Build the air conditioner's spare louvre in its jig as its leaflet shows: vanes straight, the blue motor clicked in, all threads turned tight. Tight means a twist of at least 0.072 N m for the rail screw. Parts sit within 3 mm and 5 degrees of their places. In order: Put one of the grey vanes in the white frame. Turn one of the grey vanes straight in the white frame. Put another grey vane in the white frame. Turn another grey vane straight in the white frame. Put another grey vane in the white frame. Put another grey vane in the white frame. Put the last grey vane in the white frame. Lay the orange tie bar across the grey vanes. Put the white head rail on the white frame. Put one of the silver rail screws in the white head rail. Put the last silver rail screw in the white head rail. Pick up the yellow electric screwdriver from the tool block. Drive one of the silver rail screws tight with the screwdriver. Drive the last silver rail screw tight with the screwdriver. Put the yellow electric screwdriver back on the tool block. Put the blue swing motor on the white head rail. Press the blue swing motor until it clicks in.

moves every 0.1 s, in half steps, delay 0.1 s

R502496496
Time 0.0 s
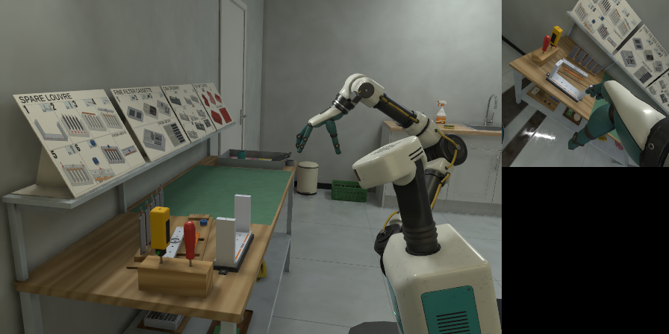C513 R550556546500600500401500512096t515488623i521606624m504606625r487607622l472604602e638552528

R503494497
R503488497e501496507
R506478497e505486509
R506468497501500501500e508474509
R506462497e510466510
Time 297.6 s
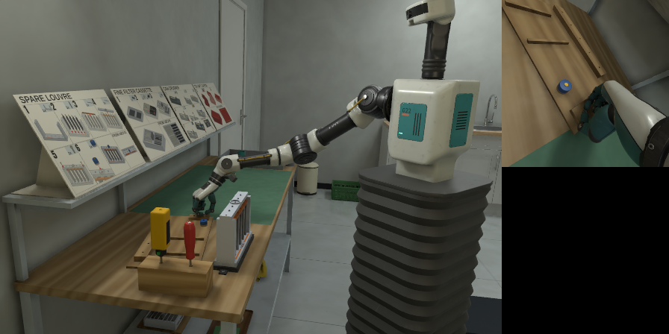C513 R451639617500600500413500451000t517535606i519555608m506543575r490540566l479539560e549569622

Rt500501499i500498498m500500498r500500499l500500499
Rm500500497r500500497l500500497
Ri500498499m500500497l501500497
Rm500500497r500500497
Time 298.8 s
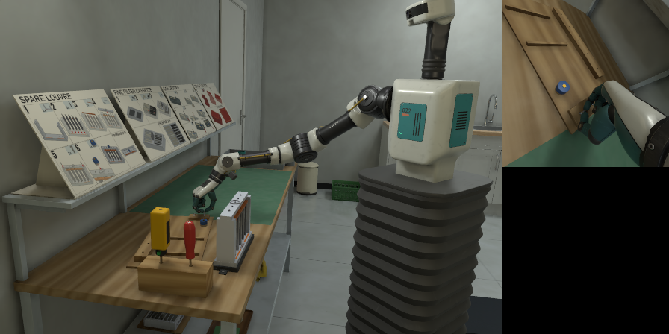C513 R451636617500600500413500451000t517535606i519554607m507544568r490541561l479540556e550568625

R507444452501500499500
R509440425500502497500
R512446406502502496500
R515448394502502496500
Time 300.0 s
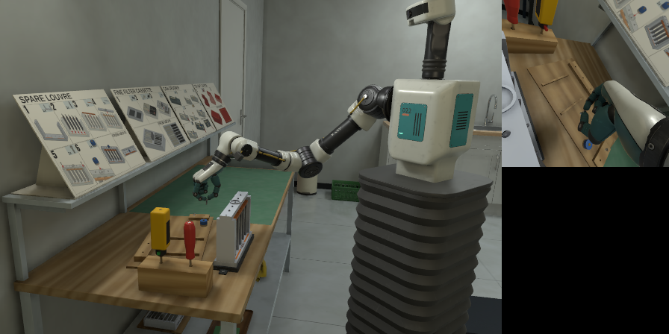C513 R461605565502600501409502458000t517535606i519554607m507544568r490541561l479540556e551582603

R536448399500506503500
R539450399500506503500
R541454401499506501500
R545462399500506500500
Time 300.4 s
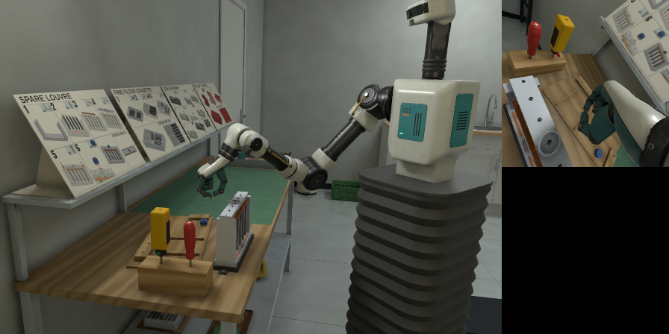C513 R468595544500600501408500462000t517535606i519554607m507544568r490541561l479540556e553586579

R548472405500506500500
R547480413500506500500
R541488427500506500500
R530504450
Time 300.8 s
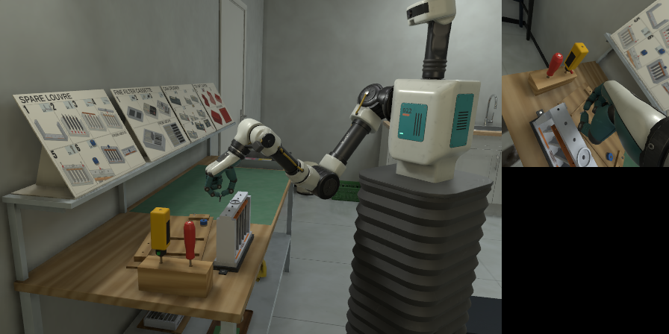C513 R476590525500600500406500466000t517535606i519554607m507544568r490541561l479540556e560586558

R519514471
R509518489
R504514496
hold
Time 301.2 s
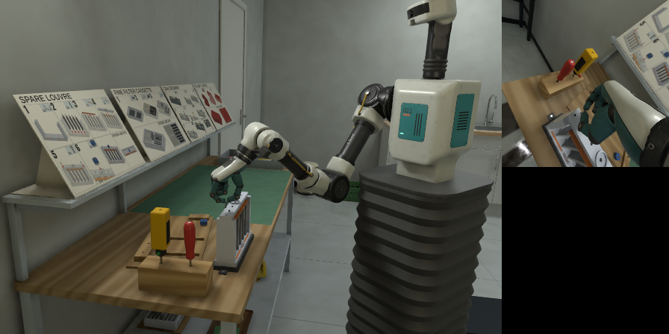C513 R479593520500600500406500467000t517535606i519554607m507544568r490541561l479540556e563587555

hold
hold
hold
hold
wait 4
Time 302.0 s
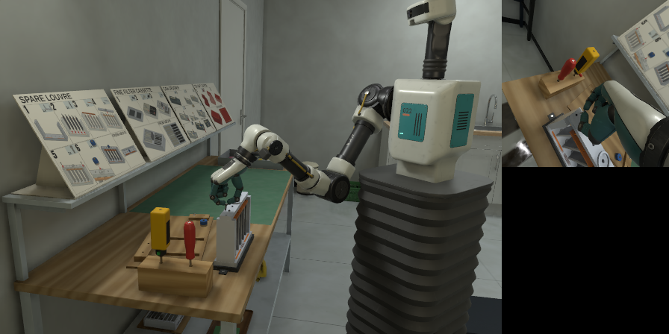C513 R479594520500600500406500467000t517535606i519554607m507544568r490541561l479540556e564587555

R503498500
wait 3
R506502500
R506506500
R507508499
R507506499
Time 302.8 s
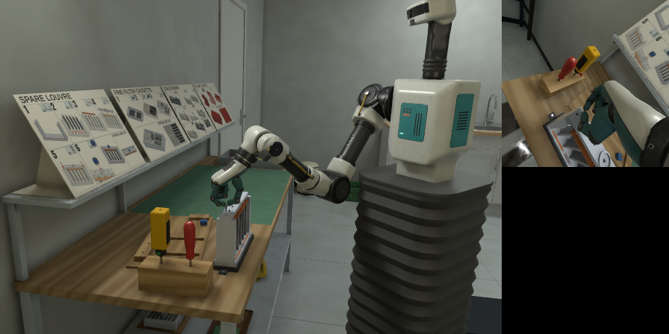C513 R480595520500600500406500467000t517535606i519554607m507544568r490541561l479540556e564588555

hold
hold
R503496500
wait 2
R503498500
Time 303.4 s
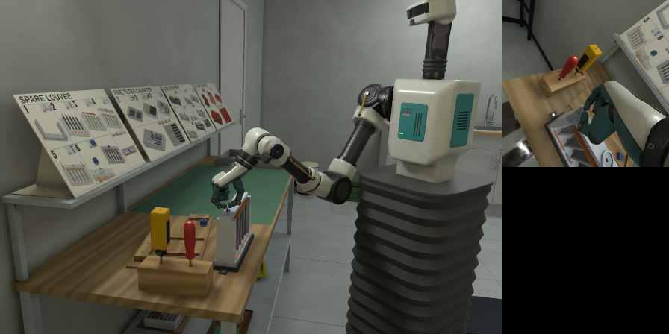C513 R480597520500600500406500467000t517535606i519554607m507544568r490541561l479540556e565588556

hold
R503500497
R503502497
R504504499
R503504500
hold
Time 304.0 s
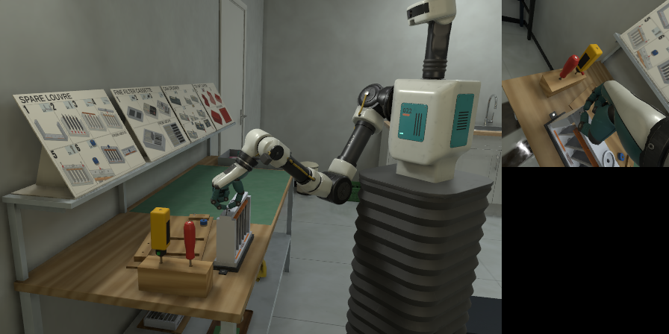C513 R480598520500600500406500467000t517535606i519554607m507544568r490541561l479540556e566589556

hold
hold
R503500500
R503502500
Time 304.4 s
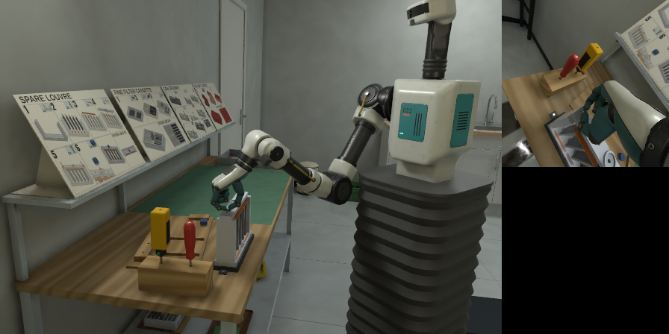C513 R480598520500600500406500467000t517535606i519554607m507544568r490541561l479540556e566589556

hold
hold
hold
R503498500
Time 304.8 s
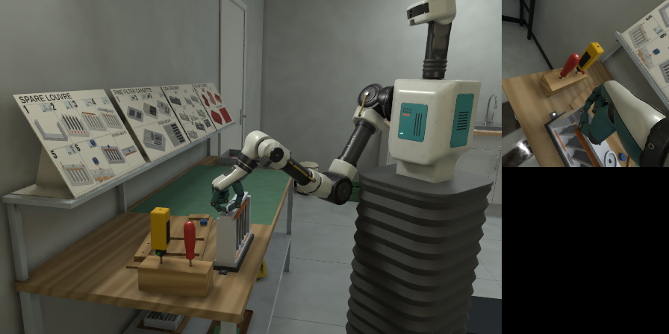C513 R480599520500600500406500467000t517535606i519554607m507544568r490541561l479540556e566589556

R503502500
R504504499
R504502499
hold
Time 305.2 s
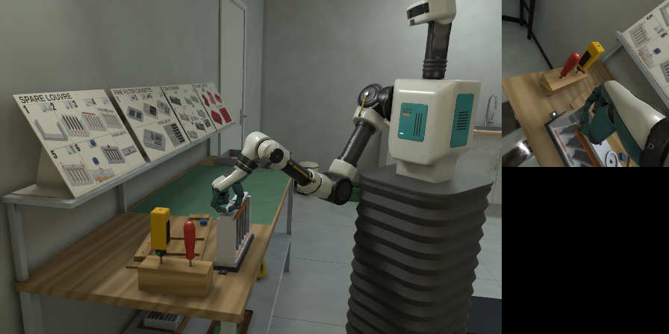C513 R480600520500600500406500467000t517535606i519554607m507544568r490541561l479540556e567589556

hold
hold
hold
Ri500499500
